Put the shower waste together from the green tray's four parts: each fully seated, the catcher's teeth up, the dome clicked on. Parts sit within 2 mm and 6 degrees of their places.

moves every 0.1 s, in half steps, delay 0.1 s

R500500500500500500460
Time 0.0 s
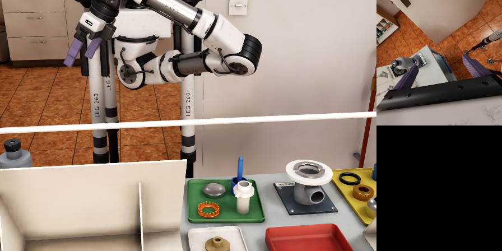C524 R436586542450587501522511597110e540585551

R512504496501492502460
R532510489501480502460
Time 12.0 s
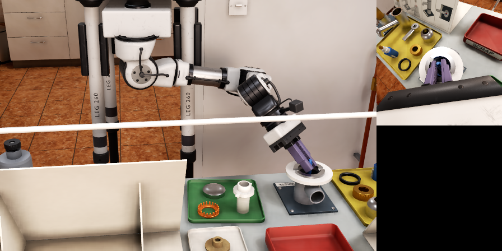C524 R580642503559569458441500419011e556625614

hold
R500500500
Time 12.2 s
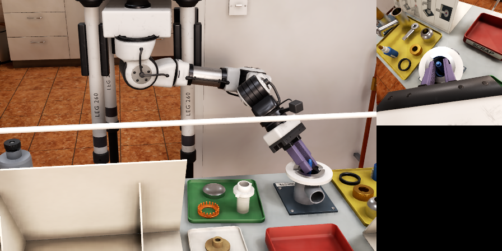C524 R580642503559569457441500419023e556625614

R500494500
R500464500500490500500
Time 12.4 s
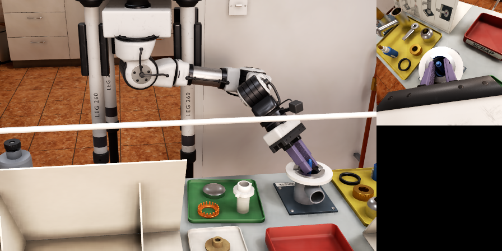C524 R580642503559569457441500419023e556625614

R496434498500480500529
R474426493500474500500
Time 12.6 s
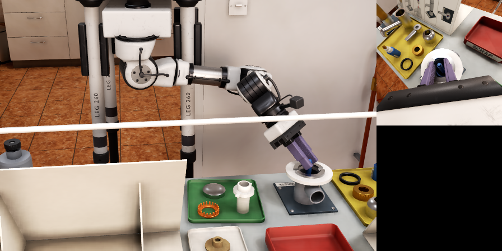C524 R580637503560569460445500416030e556623613

R449438487500472500500e510442433
R424464479499472498500
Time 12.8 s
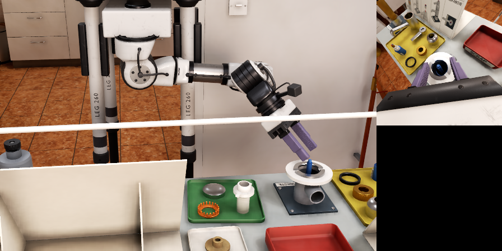C524 R577630502564569466453500411052e558618607

R409490473500472497500e498402422
R403510473502472499500e487376418
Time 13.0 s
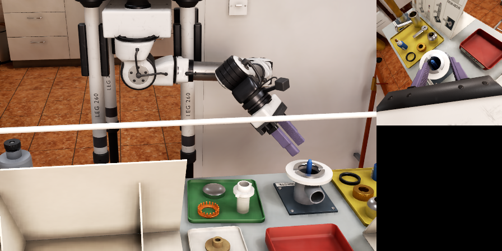C524 R568627499567569472463499407052e558613599

R404516477500470500500e476388409
R403526475500470500500e465410400
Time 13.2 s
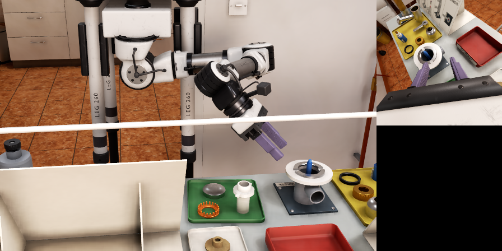C524 R555628496571568482475500403052e556594586

R407532474500472500500e455420397
R422534480500474500500e455434413
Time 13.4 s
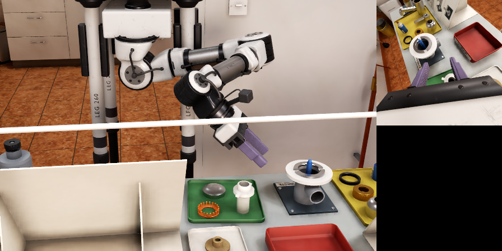C524 R545632493573567489486500401052e551585575

R443534487500478500500e463466429
R468522492
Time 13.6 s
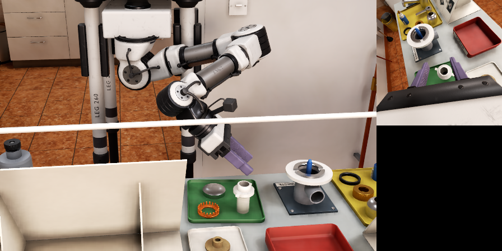C524 R540634492574567494492500400052e549582570

R489510496500496503500
hold
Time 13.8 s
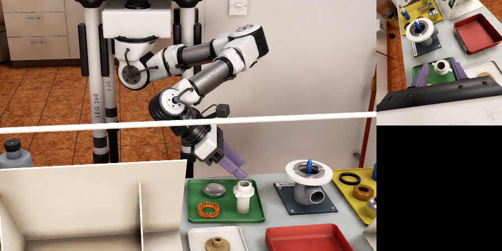C524 R537636491574567497496500400052e546581565

hold
R509528498
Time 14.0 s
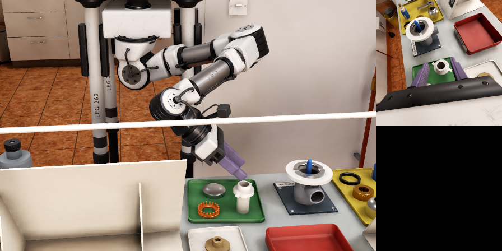C524 R537636491573568497496500400052e546581565

R519552498
R514552499e505518496
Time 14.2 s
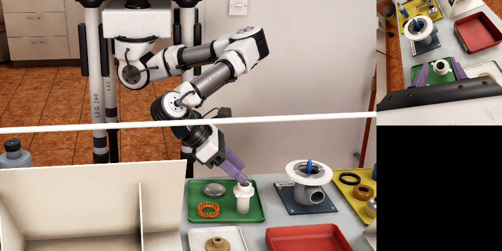C524 R539642491573568497496500400052e547584565

R506534501e498502494
R500514500e496496495
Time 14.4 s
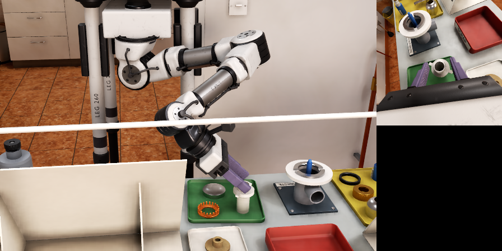C524 R540645491573568497496500400052e547585565

R500504500e497494500
Re499500498
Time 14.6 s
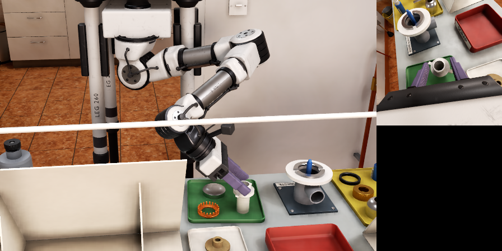C524 R540646491574568497496500400052e547584564

R498500501500500500469
hold
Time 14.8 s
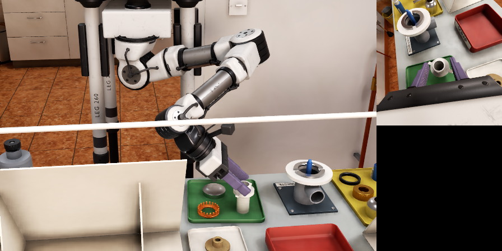C524 R540646491573568497496500400052e547584564

R500500500
hold
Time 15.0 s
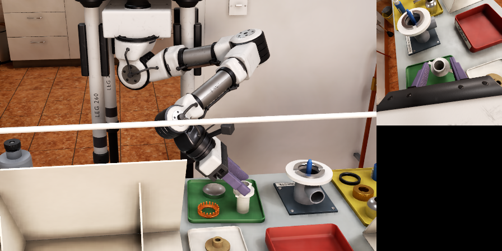C524 R540646491574568497496500400044e547584564

hold
hold
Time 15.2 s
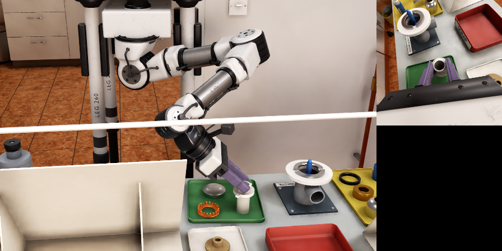C524 R540646491573568497496500400030e547584564

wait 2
R506476501500512500500
R515450503500524500500
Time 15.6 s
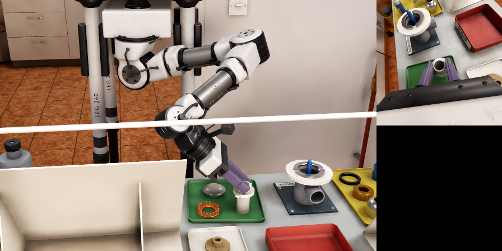C524 R540646491573568496495500400030e547584564

R533436509500532500500
R547438514500534500500
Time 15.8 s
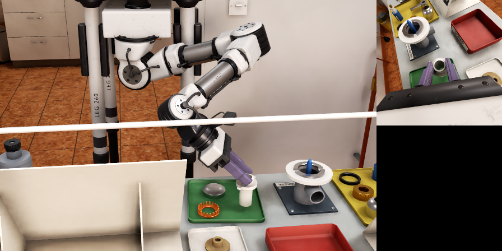C524 R542640491573568488484500401030e548581569

R555444514500536500500e524500606
R559448516500536500500e525520608
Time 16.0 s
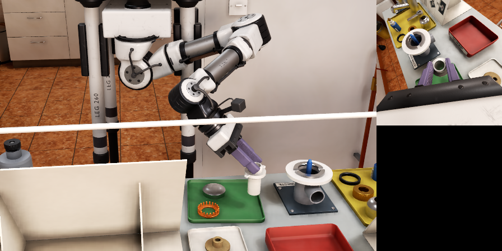C524 R548633493570568479472500404030e550577579

R563450518500536500500e517516610
R565452517499536498500
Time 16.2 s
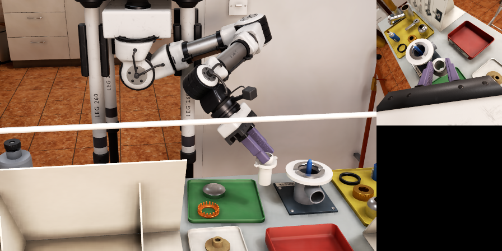C524 R554628495567568470459500409030e552579590

R565456517500536500500
R566458518500536500500
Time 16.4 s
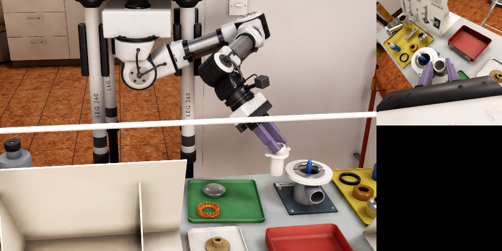C524 R563622497561568460445500417030e553580607

R568460520500536500500
R568466520499536498500
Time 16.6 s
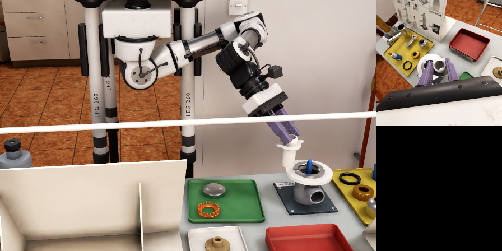C524 R568618499557568454437500423030e553581612

R561482518497532500500
R548498515497524500500
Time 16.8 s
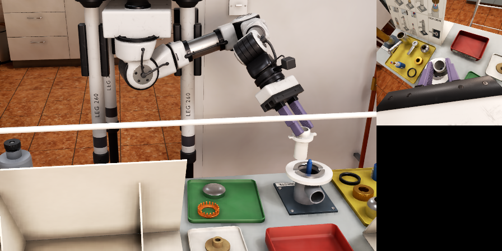C524 R576615501549568445426500433030e552586623

R528502509499514498500
hold
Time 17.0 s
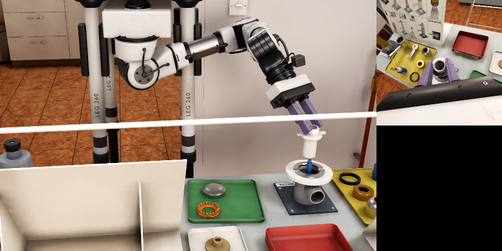C524 R580615502546568442422499437030e552588625

hold
hold
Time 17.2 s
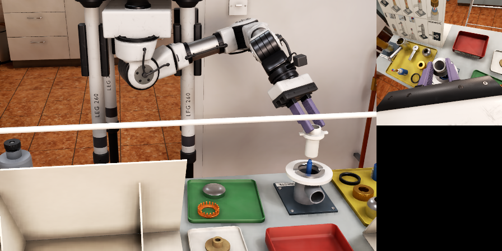C524 R580615502546567442421500438030e552589626

hold
hold
R500530500501498502500
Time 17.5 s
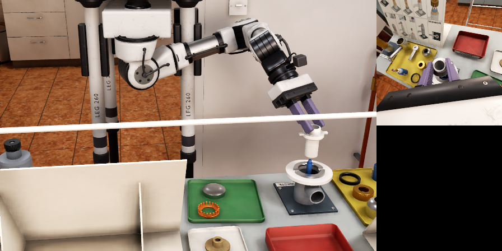C524 R580615502546567442422500438030e552589625

R500560500501498504500
R500576500
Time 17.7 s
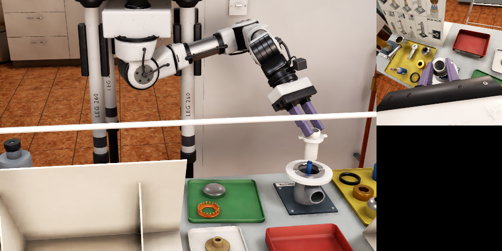C524 R580619502546568443422500437030e552590625

R501576502e505536506
R500566500e504528505
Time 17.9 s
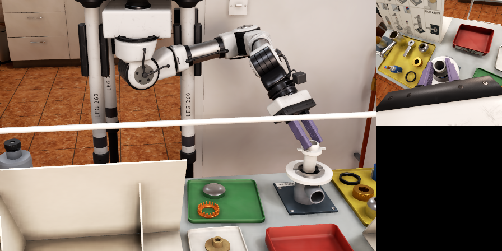C524 R580628502545568443422499437030e553594626

R498552501
R498538501
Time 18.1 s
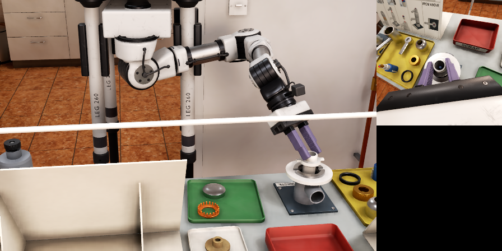C524 R580634502545568443422499437030e553597626

R500526500
R500520500
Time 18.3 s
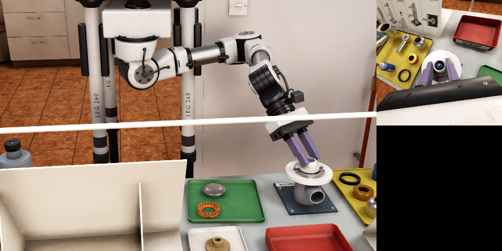C524 R580638502545568443422499437030e554600626

R500514500
R500508500
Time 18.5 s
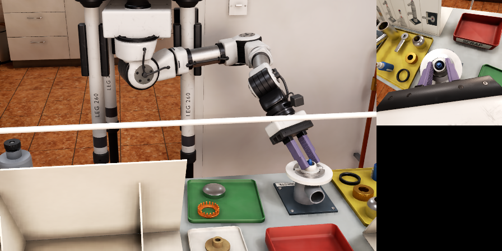C524 R580640502545568443422499437030e554601626

hold
hold
hold
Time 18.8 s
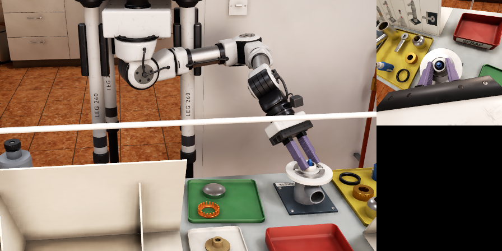C524 R580640502545568442422499437030e554602626

R501502502501500502524
hold
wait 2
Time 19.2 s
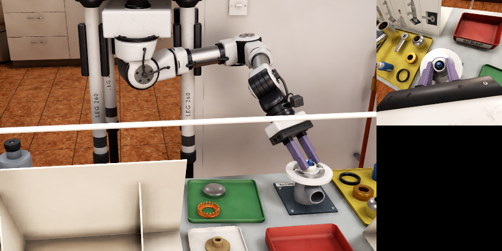C524 R580640503545568443422499437043e554601626

hold
hold
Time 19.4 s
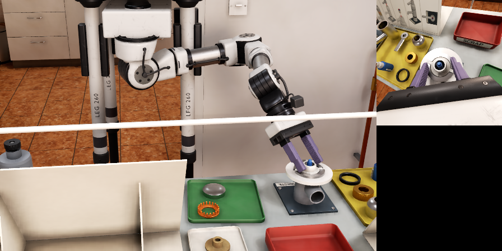C524 R580640503545568443422499437054e554601626

R500494500
R493468498499500498500
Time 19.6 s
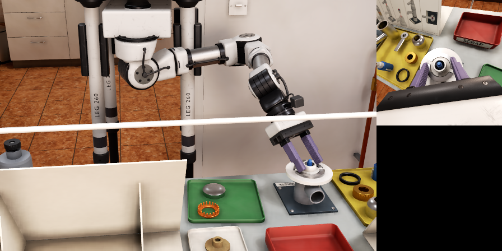C524 R580640503545568443422499437054e554601626

R482444497499500498509
R446458490499500498500
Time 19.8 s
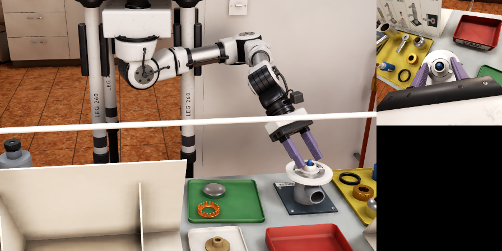C524 R578634502546568442422499437054e553598626

R411490482499500498500
R396516479499500498500e508492465
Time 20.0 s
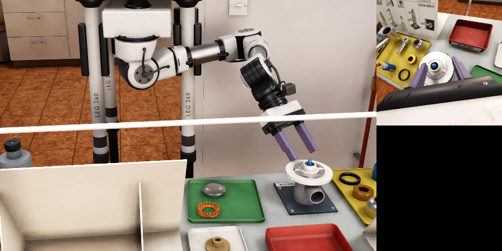C524 R572632501546567442422499437063e554597625

R396524479497500497500e510496458
R397528480e511502447
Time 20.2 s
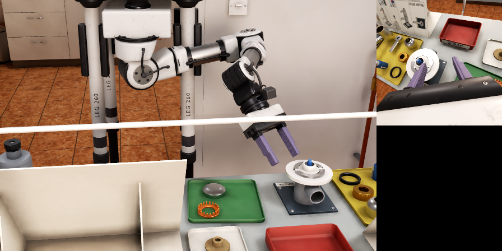C524 R561634499546567442422499437063e554596622

R397530480499500498500e513508436
R397534480499500498500e511510424
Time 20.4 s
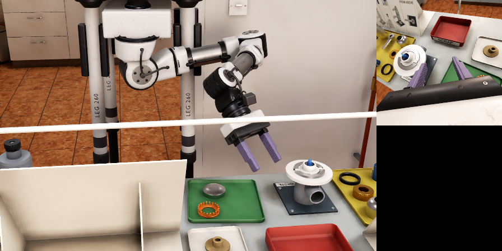C524 R550637497547566441422499437063e556597616

R397536480499500498500e510512417
R398538479499500498500e506514405
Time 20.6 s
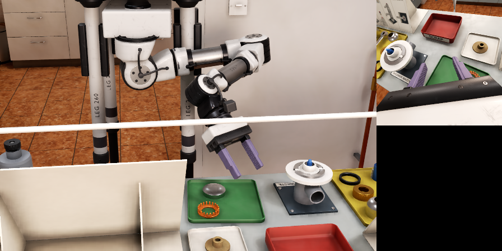C524 R539641494548565441422500437063e557598609

R402540481499500498500e500516402
R416542485499500498500
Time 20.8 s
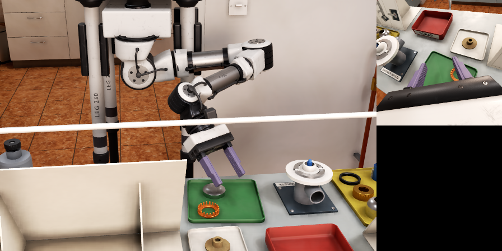C524 R528645492548564440422500437063e558599599

R436540487499500498500
R464524493
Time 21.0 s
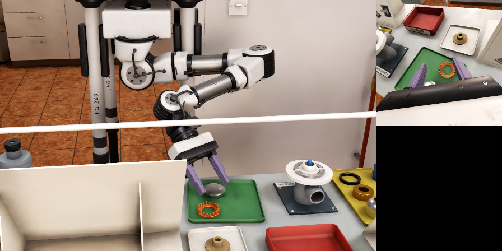C524 R520649491549563440422500437063e557601589

hold
hold
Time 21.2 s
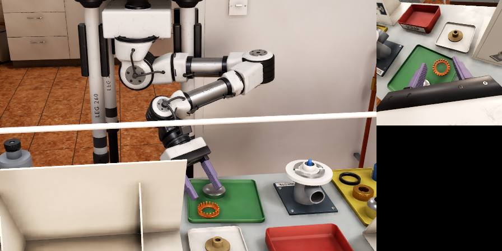C524 R517651490549563440422500437063e557603583

R500500500
R500506497
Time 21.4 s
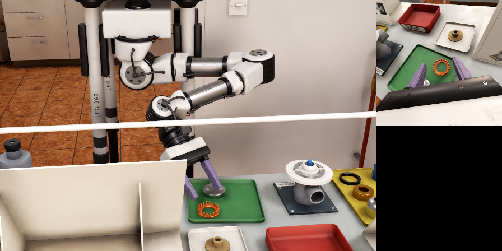C524 R517651490549563440422500437063e557603583

R505528491
R510550487
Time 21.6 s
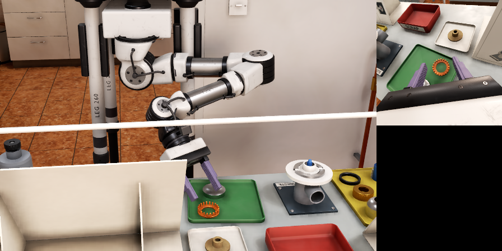C524 R517652490549563440422500437063e557603583

R508548491
R503532497
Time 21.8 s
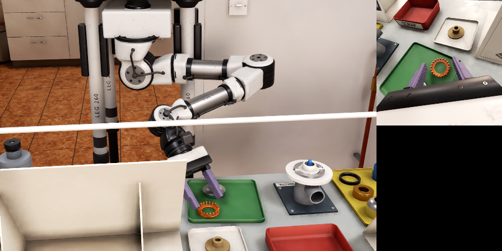C524 R518658488549563440422500437063e557606583

R500516500
hold
